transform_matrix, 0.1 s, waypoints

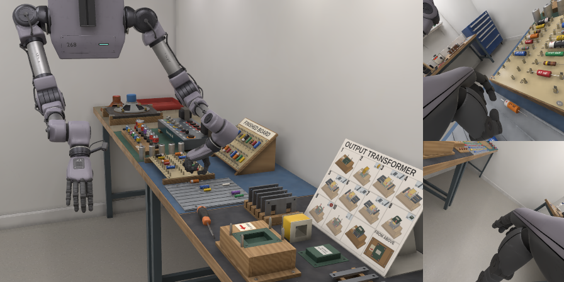R 621 -38 901, 0 -1 -100, 100 0 0, 96, tips 15 -12 123, 26 105 124, 5 106 125, -16 106 122, -40 102 103. L 314 375 851, -6 -8 -100, 35 93 -9, 6, tips 15 -31 108, 22 -61 110, 5 -44 74, -11 -40 66, -27 -38 59. Base. Camera 2176 -24 1516, -94 23 -27, 24 97 1
right matrix: 0.001 1.000 0.003 0.621 1.000 -0.001 -0.012 -0.038 -0.012 0.003 -1.000 0.901; gripper: 0.096; thumb: 0.015 -0.012 0.123; index: 0.026 0.105 0.124; middle: 0.005 0.106 0.125; ring: -0.016 0.106 0.122; little: -0.040 0.102 0.103
left matrix: -0.933 0.354 -0.056 0.314 0.358 0.931 -0.075 0.375 0.025 -0.090 -0.996 0.851; gripper: 0.006; thumb: 0.015 -0.031 0.108; index: 0.022 -0.061 0.110; middle: 0.005 -0.044 0.074; ring: -0.011 -0.040 0.066; little: -0.027 -0.038 0.059
base: 0.000 0.000 0.000

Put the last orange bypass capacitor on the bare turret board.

right matrix: 0.001 1.000 0.002 0.621 1.000 0.000 -0.011 -0.038 -0.011 0.002 -1.000 0.901
left matrix: -0.925 0.376 -0.057 0.316 0.380 0.922 -0.073 0.375 0.025 -0.089 -0.996 0.850; index: 0.022 -0.062 0.109; middle: 0.005 -0.043 0.074; ring: -0.012 -0.040 0.065; little: -0.027 -0.037 0.058
